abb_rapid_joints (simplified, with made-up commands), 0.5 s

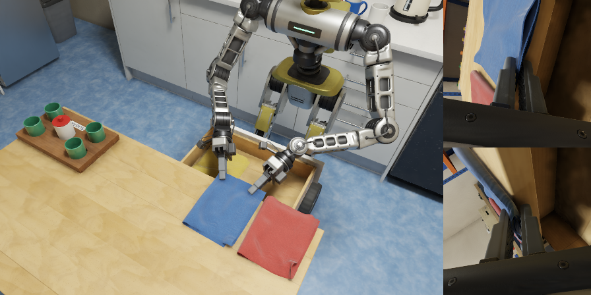R joints 24 18 -40 87 -159 27 111, 578 -31 807, 78 51 -37, -43 0 -90, 10. L joints 33 30 -61 93 -18 -36 -16, 577 79 807, 89 -29 -35, -36 -1 -93, 6. Torso joints 379. Base. Camera 1186 333 1691, -59 -36 -72, -53 85 1
T_ROB_R: MoveAbsJ [23.9,17.8,-39.9,87.4,-158.7,27.5,111.3], v10, fine, tool0;
T_ROB_R: g_MoveTo 10.1;
T_ROB_L: MoveAbsJ [32.7,29.9,-60.7,92.7,-17.5,-36.1,-15.7], v10, fine, tool0;
T_ROB_L: g_MoveTo 6.1;
Set_torso [379.4];
Set_base [0.0,0.0,0.0];

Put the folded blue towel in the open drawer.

T_ROB_R: MoveAbsJ [23.2,17.8,-39.5,88.4,-159.2,28.1,111.5], v10, fine, tool0;
T_ROB_R: g_MoveTo 5.0;
T_ROB_L: MoveAbsJ [32.7,30.5,-61.0,93.7,-16.5,-36.7,-16.1], v10, fine, tool0;
T_ROB_L: g_MoveTo 5.6;
Set_base [-0.1,0.1,0.0];
